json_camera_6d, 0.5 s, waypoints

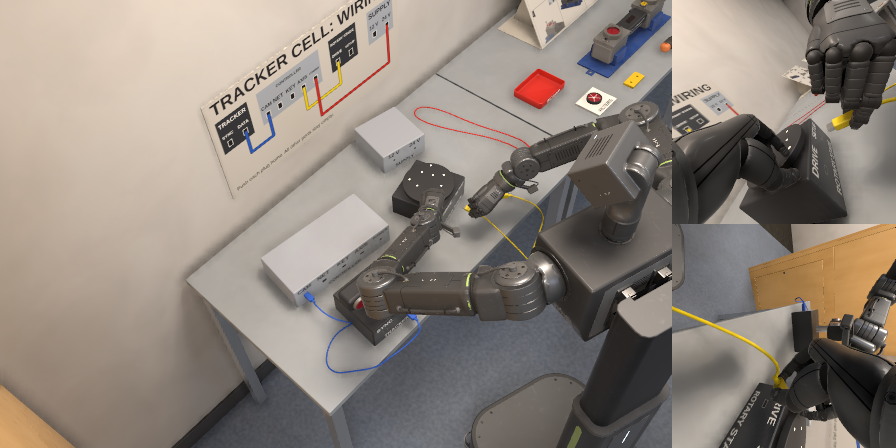R 384 -39 1948, -39 23 89, -53 74 -42, 3, tips 13 29 104, 13 52 105, 5 38 53, -9 36 47, -18 35 43. L 289 -54 1961, 20 15 97, -15 98 -13, 10, tips 13 -23 105, 13 -55 105, 6 -36 62, -8 -34 56, -18 -33 50. Base. Camera 1663, -11 -60 -79
{"right": {"position": [0.384, -0.039, 1.948], "rotation": [0.754, 0.633, 0.174, -0.525, 0.740, -0.420], "gripper": 0.003, "thumb": [0.013, 0.029, 0.104], "index": [0.013, 0.052, 0.105], "middle": [0.005, 0.038, 0.053], "ring": [-0.009, 0.036, 0.047], "little": [-0.018, 0.035, 0.043]}, "left": {"position": [0.289, -0.054, 1.961], "rotation": [0.969, 0.121, -0.217, -0.151, 0.981, -0.126], "gripper": 0.010, "thumb": [0.013, -0.023, 0.105], "index": [0.013, -0.055, 0.105], "middle": [0.006, -0.036, 0.062], "ring": [-0.008, -0.034, 0.056], "little": [-0.018, -0.033, 0.050]}, "base": [0.000, 0.000, 0.000]}

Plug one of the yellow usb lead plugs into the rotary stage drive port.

{"right": {"position": [0.363, -0.019, 1.998], "rotation": [0.750, 0.652, 0.110, -0.545, 0.704, -0.456], "gripper": 0.000, "thumb": [0.013, 0.046, 0.098], "index": [0.016, 0.035, 0.098], "middle": [0.005, 0.038, 0.053], "ring": [-0.009, 0.036, 0.047], "little": [-0.018, 0.035, 0.042]}, "left": {"position": [0.289, -0.054, 1.961], "rotation": [0.969, 0.121, -0.217, -0.150, 0.981, -0.126], "gripper": 0.010, "thumb": [0.012, -0.024, 0.105], "index": [0.012, -0.055, 0.106], "middle": [0.006, -0.036, 0.062], "ring": [-0.008, -0.034, 0.056], "little": [-0.018, -0.033, 0.050]}, "base": [0.000, 0.000, -0.001]}
